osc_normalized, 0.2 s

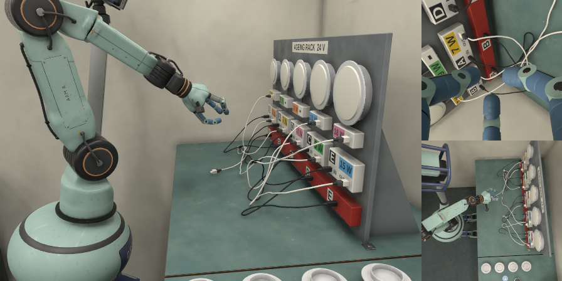R 347 187 1029, 73 32 -60, -65 60 -47, 25, tips 0 -21 147, 18 10 146, -18 10 146. Base. Camera 250 -867 1252, 5 96 -29, 100 -7 -4

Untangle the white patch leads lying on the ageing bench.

[-0.029, 0.028, -0.045, -0.175, -0.103, 0.271, 0.64, 0.000, 0.000, 0.000, 0.000, 0.000, 0.000, 0.000, 0.000, 0.000, 0.000, 0.000, 0.000]
